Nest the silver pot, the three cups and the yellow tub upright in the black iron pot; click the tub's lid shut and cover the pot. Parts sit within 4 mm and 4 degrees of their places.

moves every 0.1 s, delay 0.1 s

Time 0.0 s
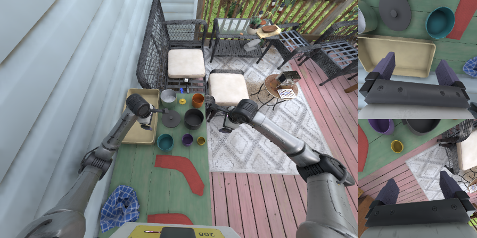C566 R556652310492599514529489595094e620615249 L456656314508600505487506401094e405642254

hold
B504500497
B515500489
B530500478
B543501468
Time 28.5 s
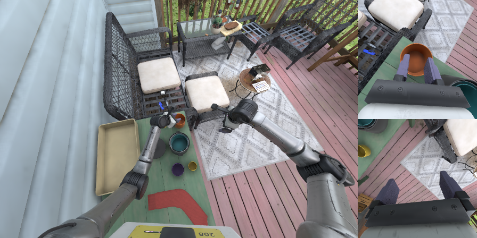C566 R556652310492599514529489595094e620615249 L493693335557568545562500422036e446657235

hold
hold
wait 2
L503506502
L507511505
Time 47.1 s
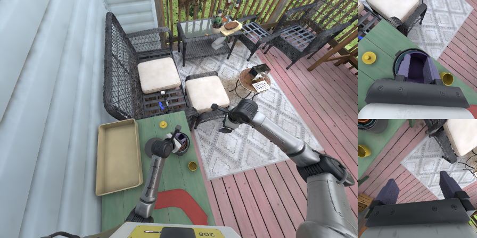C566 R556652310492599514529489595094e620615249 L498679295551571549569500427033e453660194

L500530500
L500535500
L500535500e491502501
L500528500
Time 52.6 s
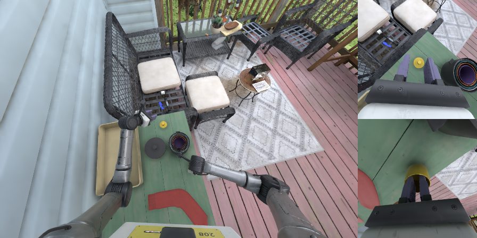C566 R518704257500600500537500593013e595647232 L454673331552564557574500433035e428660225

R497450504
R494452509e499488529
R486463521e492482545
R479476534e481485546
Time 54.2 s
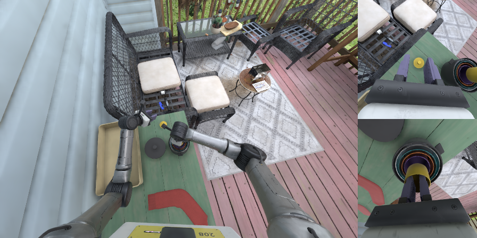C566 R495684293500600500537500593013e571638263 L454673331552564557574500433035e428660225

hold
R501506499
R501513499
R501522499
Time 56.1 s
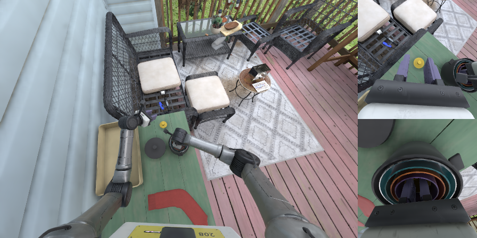C566 R495706292500600500537500593007e568643257 L454673331552564557574500433035e428660225

hold
R500502500
R500504500
R500505500
R500503499
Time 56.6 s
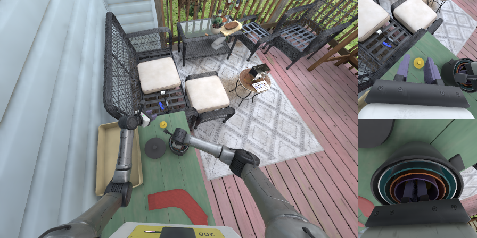C566 R495707292500600500537500593007e567643257 L454673331552564557574500433035e428660225

hold
hold
hold
hold
R500489500 L502504500497500503500
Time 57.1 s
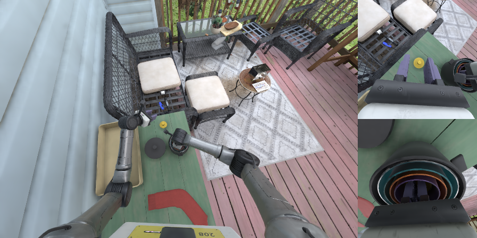C566 R495707292500600500537500593007e567643257 L454673331552564557574500433035e428660225

R500476500 L504509501493501507500
R502463501 L507513501490501510500
R504458501500500500540 L507516501488501512500
R509460501501501502540 L508517500487502513500
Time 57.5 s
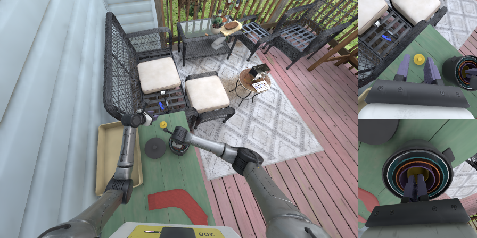C566 R496693292500600501537500593007e571640260 L456678332543577547573500432035e429659230

R515467500503503504540 L508516500486502514500
R522476500506506507540 L508516500486502514500
R525483501508509510540 L508516500487501514500
R529486501509510511540 L507516499487501513500
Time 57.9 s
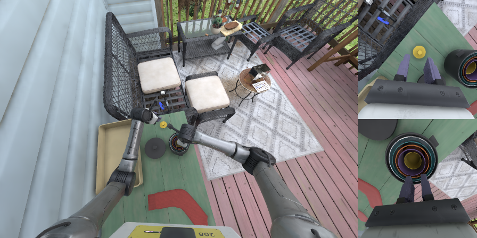C566 R504682293490599509544496590028e584638257 L460685332527592530572501430035e432656239

R532486500509510512540 L506515499486502513500
R533486501509509512540 L505515499486502514500
R534486501509509512540 L504514500487502514500
R534485501510510512539 L504517499488502512500e508488522
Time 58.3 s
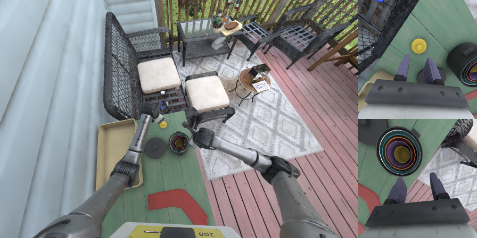C566 R518676293476594524557494582064e603635246 L462692331509599510569501428035e436652248

R534485500509510512500 L505521499490501510500e508489520
R534485500509509512500 L506530500494500506500
R534485501510509511500 L506537501
R534485501510510511500 L503533500
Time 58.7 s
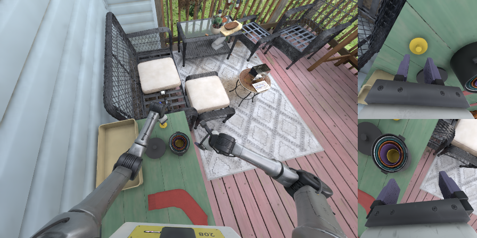C566 R532669294465584541569494572094e618629232 L464704332500600500569500428035e440648254

R533485500509510512500 L500523500
R532485501509509512500 L500512501
R530486501508508510500 L500505500
R523490500506506507500
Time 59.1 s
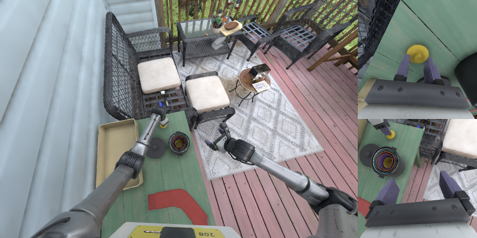C566 R546663294458572556579498561094e630621219 L464710332500600500569500427035e441648255

R514493500504504505500
R507497501
R503499501501501501500
hold
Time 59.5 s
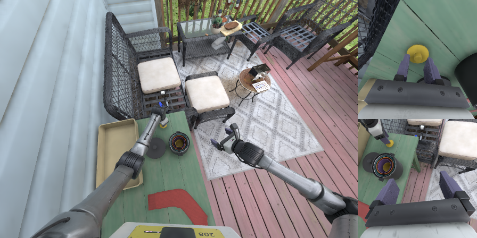C566 R550661294457568560581500558094e632618215 L464711332500600500569500427035e441648255

L500500500
hold
hold
L500506500
L500513500
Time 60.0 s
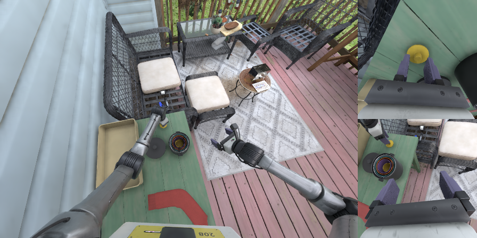C566 R550661294457568560581500558094e632618215 L464711332500600500569500427035e441648255

L501514500499501500500
L501511500499501500465
L500508501
L500505500
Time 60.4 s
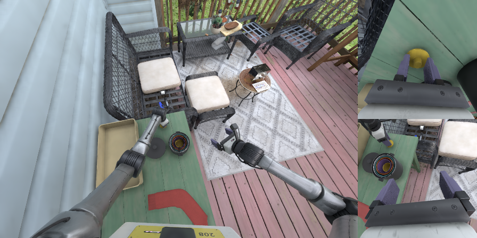C566 R550661294457568560581500558094e632618215 L464716332500600499568499427035e442646257

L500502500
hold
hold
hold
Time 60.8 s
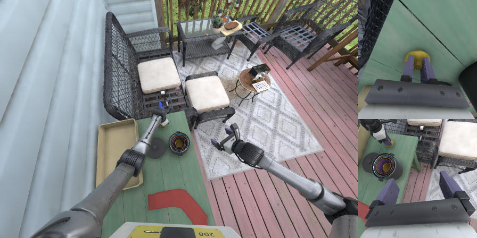C566 R550661294457568560581500558094e632618215 L464717332500600499568499427017e442646257

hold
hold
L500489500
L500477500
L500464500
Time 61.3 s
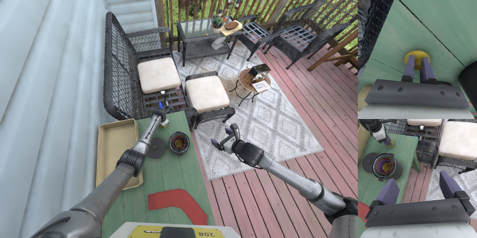C566 R550661294457568560581500558094e632618215 L464714332500600499568499427017e442647256

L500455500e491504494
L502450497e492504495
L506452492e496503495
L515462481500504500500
